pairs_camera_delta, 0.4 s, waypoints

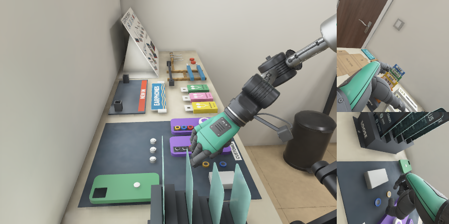R 92 126 611, -18 67 72, -82 31 -49, 15, tips 17 25 106, 17 68 107, 6 43 74, -10 40 66, -21 39 60. L 201 189 51, -78 -7 62, 59 -39 71, 96, tips 15 12 123, 21 -106 124, 4 -106 125, -13 -107 122, -28 -104 102. Base. Camera 431, -1 -86 -51

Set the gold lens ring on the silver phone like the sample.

R: position x=+1 y=+13 z=+9 grip=+1 thumb thumb_x=+0 thumb_y=+0 thumb_z=+0 middle middle_x=+0 middle_y=+0 middle_z=+0 ring ring_x=+0 ring_y=+0 ring_z=-1 little little_x=-1 little_y=+0 little_z=-1 | L: position x=+0 y=+0 z=+0 | base forward=+0 left=+0 turn_left=+0.0
